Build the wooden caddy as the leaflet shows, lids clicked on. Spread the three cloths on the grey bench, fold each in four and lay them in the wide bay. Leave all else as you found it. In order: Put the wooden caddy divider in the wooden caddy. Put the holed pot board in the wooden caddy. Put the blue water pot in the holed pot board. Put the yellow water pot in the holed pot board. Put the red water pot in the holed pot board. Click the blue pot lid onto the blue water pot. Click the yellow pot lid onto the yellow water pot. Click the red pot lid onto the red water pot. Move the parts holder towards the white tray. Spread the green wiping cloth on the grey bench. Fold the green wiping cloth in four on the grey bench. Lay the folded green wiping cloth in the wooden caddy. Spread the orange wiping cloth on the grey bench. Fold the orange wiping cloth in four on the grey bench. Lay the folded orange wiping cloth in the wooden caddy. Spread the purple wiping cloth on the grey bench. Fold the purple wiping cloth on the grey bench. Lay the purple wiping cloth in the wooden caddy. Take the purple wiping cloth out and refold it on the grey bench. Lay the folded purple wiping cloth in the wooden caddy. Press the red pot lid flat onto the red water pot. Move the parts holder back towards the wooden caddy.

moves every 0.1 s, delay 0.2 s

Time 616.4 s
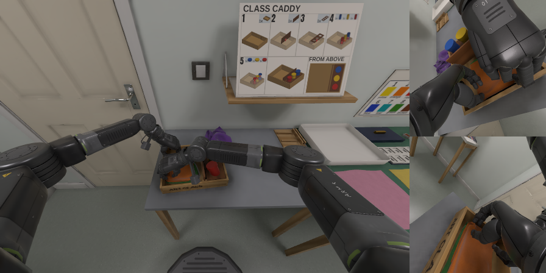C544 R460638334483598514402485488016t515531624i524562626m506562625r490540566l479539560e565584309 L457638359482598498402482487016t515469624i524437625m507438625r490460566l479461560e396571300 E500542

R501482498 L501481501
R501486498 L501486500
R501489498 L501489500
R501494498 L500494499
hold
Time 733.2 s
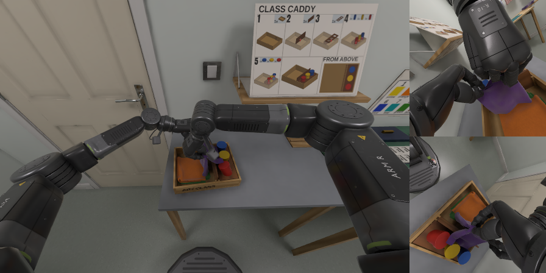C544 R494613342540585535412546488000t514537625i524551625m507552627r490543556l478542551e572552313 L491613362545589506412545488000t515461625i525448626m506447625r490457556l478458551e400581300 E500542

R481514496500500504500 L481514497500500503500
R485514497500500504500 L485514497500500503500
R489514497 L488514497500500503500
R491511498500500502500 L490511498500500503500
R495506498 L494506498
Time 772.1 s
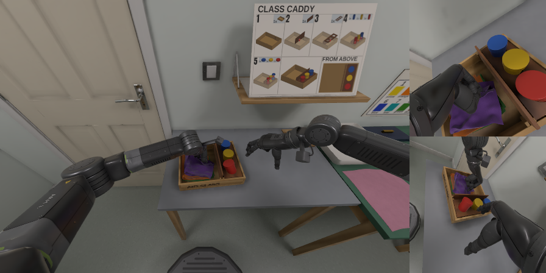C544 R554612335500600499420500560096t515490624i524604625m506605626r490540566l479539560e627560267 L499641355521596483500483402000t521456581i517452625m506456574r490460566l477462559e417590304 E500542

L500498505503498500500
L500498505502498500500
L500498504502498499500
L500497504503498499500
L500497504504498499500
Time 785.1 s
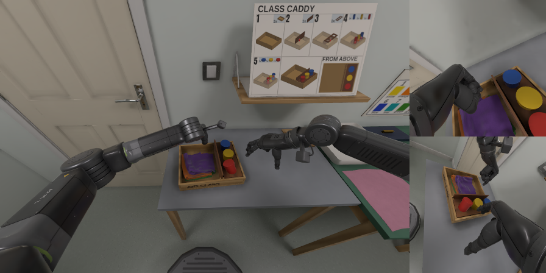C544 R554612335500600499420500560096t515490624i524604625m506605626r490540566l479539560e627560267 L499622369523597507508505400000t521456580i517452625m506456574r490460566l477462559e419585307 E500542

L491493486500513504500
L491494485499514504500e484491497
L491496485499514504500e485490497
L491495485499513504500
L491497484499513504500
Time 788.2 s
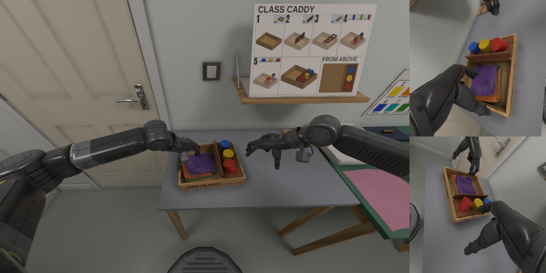C544 R554612336500600499420500560096t515490624i524604625m506605626r490540566l479539560e628560267 L481622342495600495431493428091t516507624i522398626m506402626r490460566l478461559e393575298 E500542

Lt499492501i500506501m500505500
L499501499t499486501i500512501m500511499
L499502499t500486501i500512501m500511500
L499504499t500489500i500511500m500512500
L500504499t500489500i500511500m500512500e500498501
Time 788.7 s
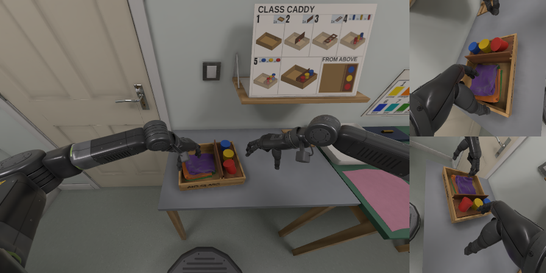C544 R554612336500600499420500560096t515490624i524604625m506605626r490540566l479539560e628560267 L481622342495600495431493428087t515503625i524402626m506401625r490460566l478461559e393575298 E500542

L500505499t500488500i500510500m500512500e500499501
L499504500t500489500i500511500m500512500
L499504499t500490500i500512500m500512500
L499504499t500491500i500511500m500511500
L499504499t500498499i500502499m500502499
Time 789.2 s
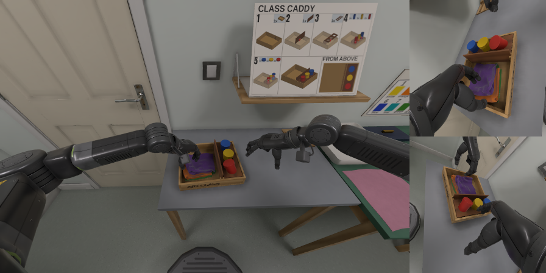C544 R554612335500600499420500560096t515490624i524604625m506605626r490540566l479539560e628560267 L481625341495600495431493428046t515483625i524422626m506422625r490460566l478461559e393575298 E500542

L499504499t500501500i500502500m500501500
L500504499t500501500i500501500
L500505499t500495500i500504500m500503500r500500499
L499504499t500499500i500502500m500501500r500499500
L499504499t500498500m500501500
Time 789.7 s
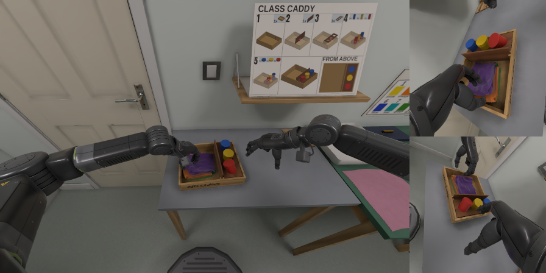C544 R554612336500600499420500560096t515490624i524604625m506605626r490540566l479539560e628560267 L482628341495600495431493428035t515479624i524429626m506428625r490460566l478461559e393576297 E500542

L499504499m500501500r500500501
L500505499
L499504499
L499504499
L499504499
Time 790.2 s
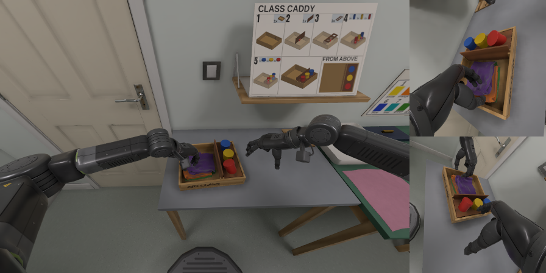C544 R554612336500600499420500560096t515490624i524604625m506605626r490540566l479539560e628560267 L482630341495600495431493428031t515476624i524431626m506430625r490460567l478461559e394578297 E500542

L500505499
L499504500
L499504500
L499503499
hold
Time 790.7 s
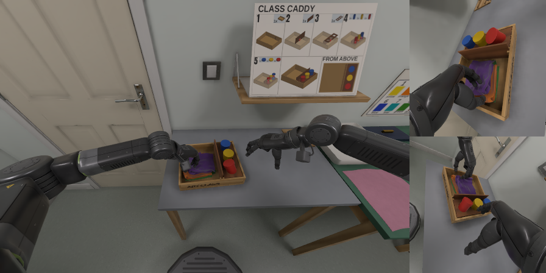C544 R554612336500600499420500560096t515490624i524604625m506605626r490540566l479539560e628560267 L481633342495600495431493428030t515476624i524431626m506431625r490460567l478461559e394579296 E500542

L499500499
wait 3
L500500499
L500502499
L500504499
L499504499
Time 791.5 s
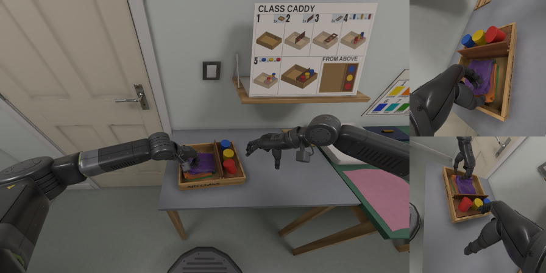C544 R554612336500600499420500560096t515490624i524604625m506605626r490540566l479539560e628560267 L481634342495600495431493428030t515476624i524431626m506431625r490460567l478461559e394580296 E500542

L499504499
L499505499
L500505499
L500505499
L500505499
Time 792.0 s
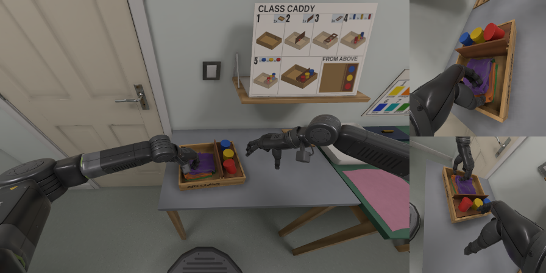C544 R554612336500600499420500560096t515490624i524604625m506605626r490540566l479539560e628560267 L482637341495600495431493428030t515476624i524431626m506431625r490460567l478461559e394581296 E500542

L499505499
L499503499500500499500
hold
hold
Lt500499500i500501500
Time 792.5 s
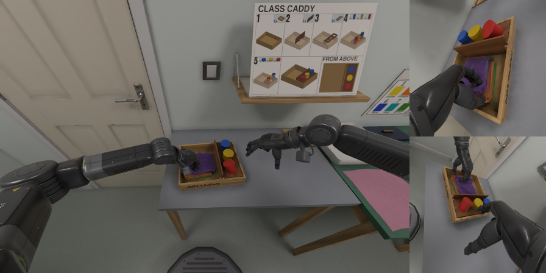C544 R554612336500600499420500560096t515490624i524604625m506605626r490540566l479539560e628560267 L482640341495600495431493428030t515476624i524431626m506431625r490460567l478461559e394583295 E500542

Lt500495500i500506500m500505500
Lt500495500
Lt500495500i500506500m500505500
Lt500495500i500506500m500505500
Lt500496500i500506500m500505500
Lt500495500i500506500m500505500
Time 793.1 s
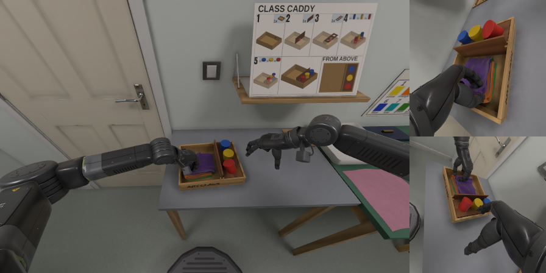C544 R554612336500600499420500560096t515490624i524604625m506605626r490540566l479539560e628560267 L482640341496600495431493428020t515471624i524437626m506435625r490460567l478461559e394583295 E500542

Lt500495500i500506500m500505500
Lt500495500i500507500m500505500
Lt500495500i500507499m500505500
Lt499495500i499508498m500505500
Lt499493499m500506499
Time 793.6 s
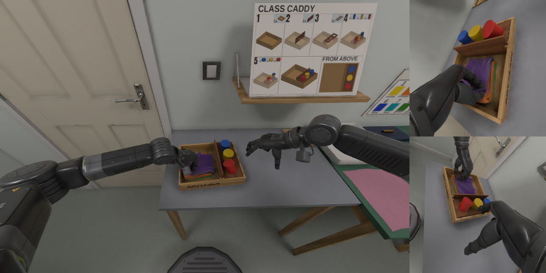C544 R554612336500600499420500560096t515490624i524604625m506605626r490540566l479539560e628560267 L482640341496600495431493428003t516464625i524447627m506444626r490460567l478461559e394583295 E500542

Lt500491499m500506499
Lt500496499i499503499m500507499
Lt500492498i499504499m500503499r500500499
Lt501487496i498507498m500505497r500500498l501500499
Lt501481494i497508497m499506496r500500497l501500497
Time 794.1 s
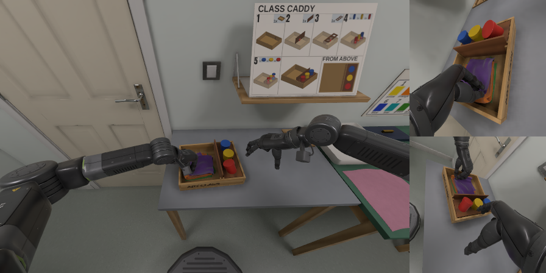C544 R554612336500600499420500560096t515490624i524604625m506605626r490540566l479539560e628560267 L482640341496600495431493428001t515465626i525450626m506449627r490460567l478461559e394583295 E500542

Lt502480493i497509496m499508495r500500497
Lr500500497l501500497
Lr500500497
Lr500500497l500500498
Lr500500497l500500498
Ll500500498
